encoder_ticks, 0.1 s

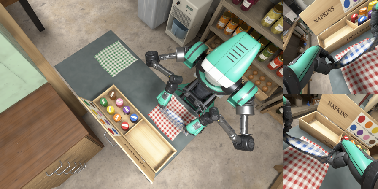R joints 92 42 -48 122 63 -101 63, 516 -92 135, -1 14 -99, 100 6 0, 0, tips 16 37 123, 17 52 124, 6 45 62, -10 43 56, -22 42 51. L joints 92 43 -47 123 62 -103 65, 514 98 135, -1 -14 -99, -100 3 0, 0, tips 15 -37 123, 20 -51 124, 7 -45 62, -10 -43 56, -22 -42 51. Torso joints 112. Base. Camera 915 39 1264, -29 -24 -93, -73 68 5
3100,2528,1502,3437,2763,894,2769,0,16,37,123,17,52,124,6,45,62,-10,43,56,-22,42,51,3091,2535,1514,3447,2758,880,2783,0,15,-37,123,20,-51,124,7,-45,62,-10,-43,56,-22,-42,51,112,0,0,2048

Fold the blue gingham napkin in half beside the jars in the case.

3100,2528,1503,3437,2763,894,2769,0,16,43,122,17,48,123,6,45,62,-10,43,56,-21,41,51,3091,2535,1514,3447,2758,880,2783,0,17,-52,117,20,-36,117,7,-45,62,-10,-43,55,-21,-41,52,112,0,0,2048
